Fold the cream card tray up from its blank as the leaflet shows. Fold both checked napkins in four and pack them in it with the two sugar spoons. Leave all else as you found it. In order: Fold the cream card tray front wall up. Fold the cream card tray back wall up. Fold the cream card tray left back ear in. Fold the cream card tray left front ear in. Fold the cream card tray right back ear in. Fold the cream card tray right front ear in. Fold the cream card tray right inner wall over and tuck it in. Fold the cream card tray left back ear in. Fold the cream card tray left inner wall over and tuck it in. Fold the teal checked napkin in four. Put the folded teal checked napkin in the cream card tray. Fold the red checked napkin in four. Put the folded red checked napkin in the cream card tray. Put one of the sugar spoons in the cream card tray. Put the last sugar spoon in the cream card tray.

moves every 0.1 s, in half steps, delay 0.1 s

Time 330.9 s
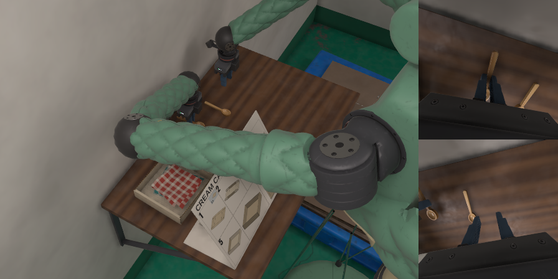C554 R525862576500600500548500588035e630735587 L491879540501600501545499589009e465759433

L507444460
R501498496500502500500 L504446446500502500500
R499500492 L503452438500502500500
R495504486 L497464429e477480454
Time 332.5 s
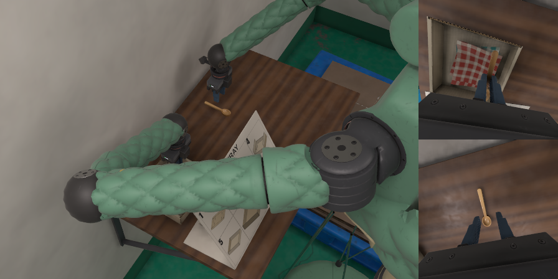C554 R518873564500600500550499587035e620744582 L481867479501600501551499586009e448743377

R498522489 L482514440499502502500
R498522489 L483516445499504502500
R497522490 L486518455
R499520494e477526484 L490522466500502500500
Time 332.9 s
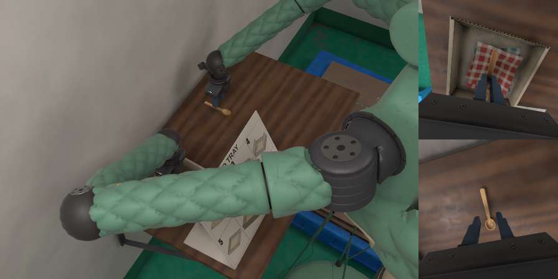C554 R516878562501600500551499586035e618748580 L477871467501600500552500585009e448743367

R501520496e479524485 L495526479500502500500
R501522498499502502500e483526485 L499530492
R503522500 L501530498500502500500
R504520501 L503530500
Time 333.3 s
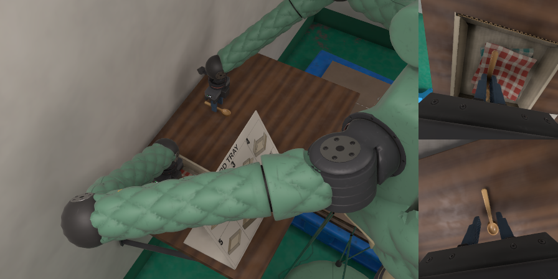C554 R516883561500600500552500586035e616751578 L476878465501600500553499584009e449746367

R503518500 L504530498500502500500e503518527
R504510498 L504518501
hold
R503498500
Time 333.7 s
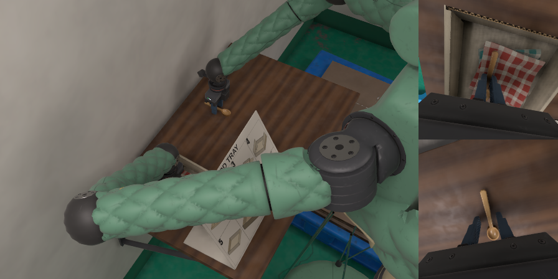C554 R516886561500600500552500586035e616752577 L476882465501600500554499584009e449748369

hold
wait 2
R504496501
L504496501
hold
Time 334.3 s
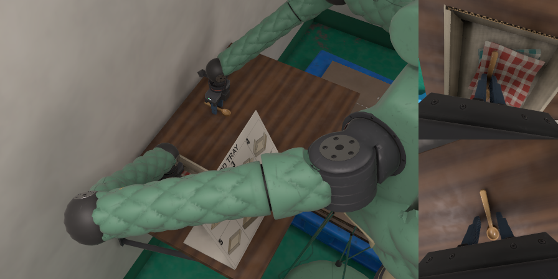C554 R516886562500600500552500586035e616752577 L476882465501600500554499584009e449748369

R503498500
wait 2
R503498500500500500496 L503500500
hold
L503500500
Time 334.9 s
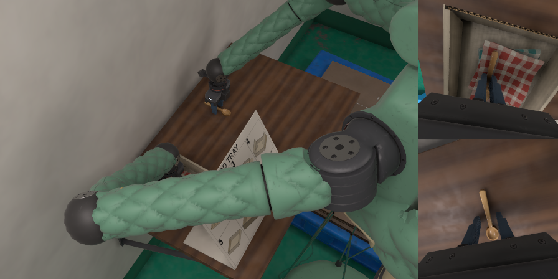C554 R516886562500600500552500586035e616753577 L476883465501600500554499584009e449748369

L503500500
R503496500500500500496
hold
R503498500502500501496
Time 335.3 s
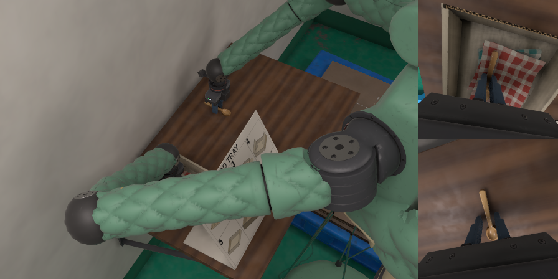C554 R516886562500600500552500586027e616753577 L476883465501600500554499584009e449749370

R503498500
R503496500500500500496
R503496500
R503498500500500500496
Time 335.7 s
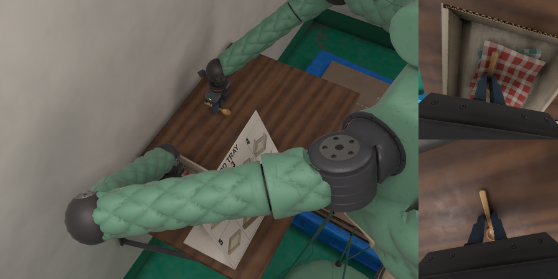C554 R516886562500600500552500586019e616753577 L476883465501600500554499584009e449748369

hold
R503496500500500500496
L503498500500500500513
R503496500500500500497
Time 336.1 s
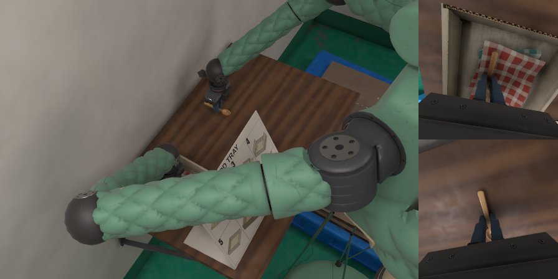C554 R516886562500600500552500586011e616753577 L476883465501600500554499584009e449749369

hold
hold
hold
R503498500500500500497
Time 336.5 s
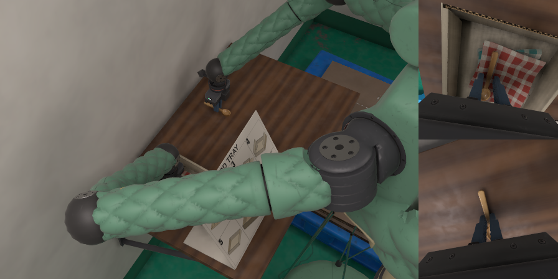C554 R516886562500600500552500586009e616753577 L476883465501600500554499584022e449749370

hold
L503492500
L503488500
R503486500 L503476500
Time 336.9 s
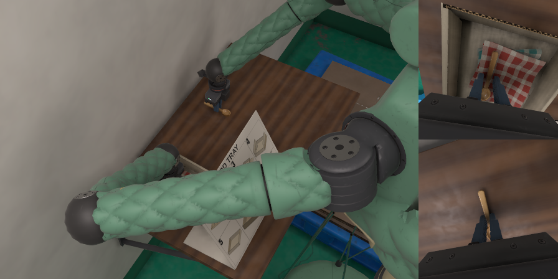C554 R516886562501600500552500586009e616753577 L476883465501600500554499584022e449748369

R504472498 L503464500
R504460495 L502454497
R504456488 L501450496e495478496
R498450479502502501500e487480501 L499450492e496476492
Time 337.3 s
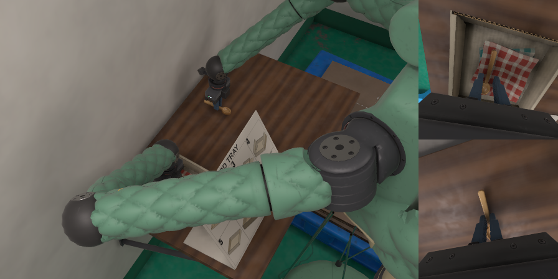C554 R517881561500600500552500586009e617749579 L476875465501600500554499584022e449744366

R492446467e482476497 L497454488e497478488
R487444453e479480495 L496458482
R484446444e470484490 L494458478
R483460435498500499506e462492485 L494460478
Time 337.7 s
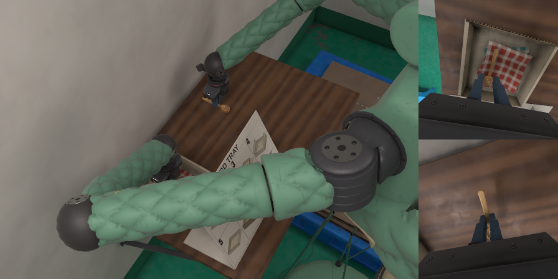C554 R514870553500600501552499585010e615742580 L475866462501600500554499584022e448739359

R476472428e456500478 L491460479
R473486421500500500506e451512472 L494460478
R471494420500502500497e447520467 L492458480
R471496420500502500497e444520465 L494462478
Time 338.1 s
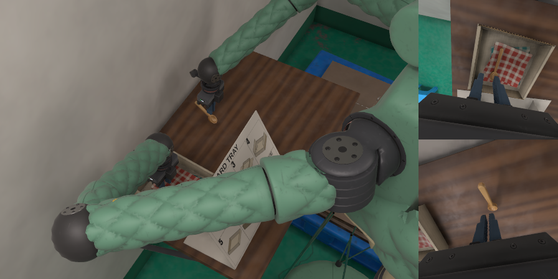C554 R508865537500600501553499585006e607741576 L472858457501600501554499584022e449734352

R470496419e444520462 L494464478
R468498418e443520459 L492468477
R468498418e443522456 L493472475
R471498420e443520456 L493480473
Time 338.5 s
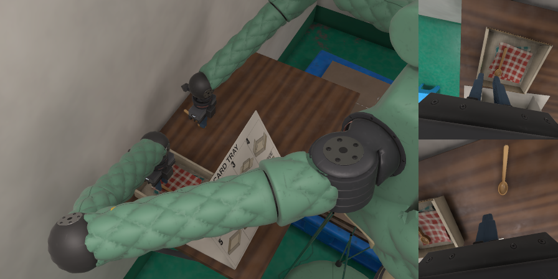C554 R501865520500600500553499585000e596743568 L470851452501600501554499584022e450730345

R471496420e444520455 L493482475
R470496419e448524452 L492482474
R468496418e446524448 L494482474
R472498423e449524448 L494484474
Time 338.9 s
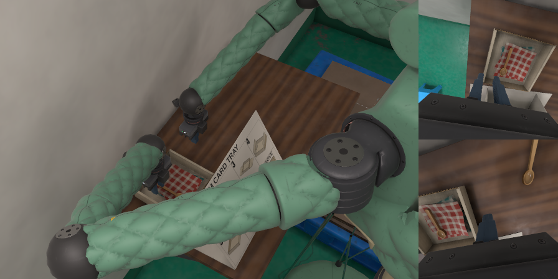C554 R494865503500600501553499585000e585745560 L468848447501600500554499584022e452728338

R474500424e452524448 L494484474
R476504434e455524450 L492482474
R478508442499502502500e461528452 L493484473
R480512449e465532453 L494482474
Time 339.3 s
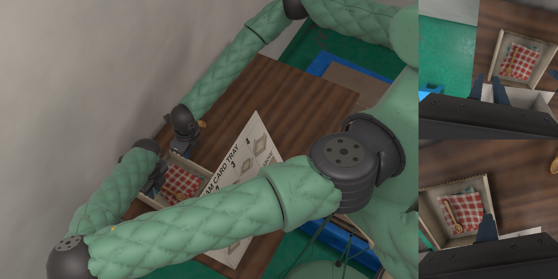C554 R488867488501600501553499585000e577749551 L466845441501600500554499584022e454727331

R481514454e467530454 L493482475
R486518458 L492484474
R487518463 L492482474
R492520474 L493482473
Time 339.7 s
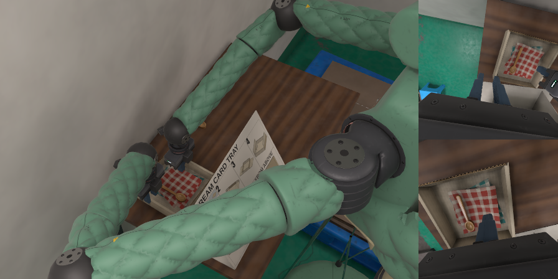C554 R484870478500600500554500584000e572753544 L464842435501600500554499584022e457725324

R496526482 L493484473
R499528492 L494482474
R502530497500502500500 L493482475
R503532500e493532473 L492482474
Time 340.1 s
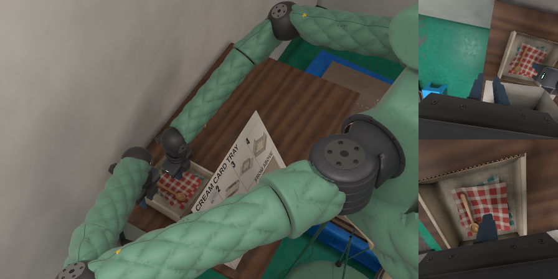C554 R482877475500600500554500584000e571758540 L462839430501600500554499584022e460724317

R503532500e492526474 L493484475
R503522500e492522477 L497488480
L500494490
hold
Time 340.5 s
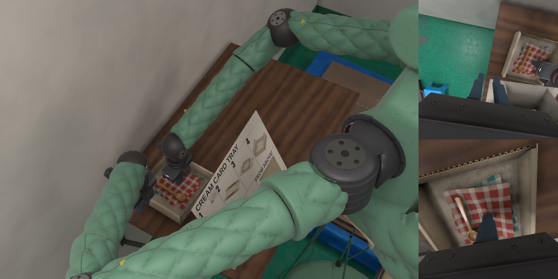C554 R483883475501600500555500584000e571761538 L460837425501600500554499584022e462723313

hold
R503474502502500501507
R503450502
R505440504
